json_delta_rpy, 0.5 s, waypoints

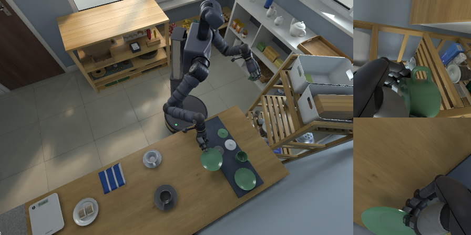R 207 -658 154, 61 -73 -33, -20 25 -95, 0, tips 15 39 124, 23 52 125, 6 54 125, -10 43 56, -22 41 51. L 495 14 182, 62 8 -78, -23 97 -9, 65, tips 15 -7 124, 21 -85 126, 3 -88 126, -12 -86 122, -27 -89 109. Base. Camera 83 -995 1201, -9 45 -89, 98 21 1

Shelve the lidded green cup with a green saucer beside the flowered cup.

{"right": {"position": {"x": 4.5, "y": 1.7, "z": -0.3}, "rotation": {"roll": -0.2, "pitch": 0.0, "yaw": 0.0}, "thumb": {"thumb_x": 3.0, "thumb_y": 21.9, "thumb_z": -9.3}, "index": {"index_x": -2.6, "index_y": -10.9, "index_z": -4.5}, "middle": {"middle_x": -0.8, "middle_y": -7.6, "middle_z": -3.4}, "ring": {"ring_x": -0.2, "ring_y": -0.2, "ring_z": 0.0}, "little": {"little_x": 0.7, "little_y": -0.7, "little_z": 0.8}}, "left": {"position": {"x": 2.6, "y": 1.7, "z": -0.5}, "rotation": {"roll": 0.0, "pitch": 0.2, "yaw": 0.1}, "grip": 0.52, "thumb": {"thumb_x": -2.0, "thumb_y": -21.0, "thumb_z": -2.0}, "index": {"index_x": -0.5, "index_y": 11.6, "index_z": -0.4}, "middle": {"middle_x": -0.1, "middle_y": 6.0, "middle_z": -0.3}, "ring": {"ring_x": 0.5, "ring_y": 3.6, "ring_z": -0.1}, "little": {"little_x": -0.1, "little_y": -1.1, "little_z": 0.0}}, "base": {"forward": 56.1, "left": 5.7, "turn_left": 12.1}}
